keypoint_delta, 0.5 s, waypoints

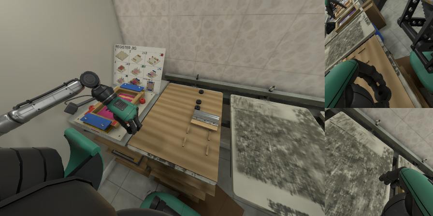R 512 331 79, 3 100 1, 51 -2 86, 96, tips 15 -12 123, 21 106 124, 4 106 125, -13 107 122, -28 104 102. L -147 369 254, 0 100 -1, -92 1 39, 22, tips 15 -28 124, 25 -66 125, 6 -64 125, -10 -43 55, -22 -42 50. Base. Head 30 38. Camera 1286, -3 71 71, 100 5 0

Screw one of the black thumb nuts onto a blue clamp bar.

R500499500500501501500501501t500500500 L413500533511500485489500515t505465485i496520492m499516492r499501500l501500500 B500500500 E500500
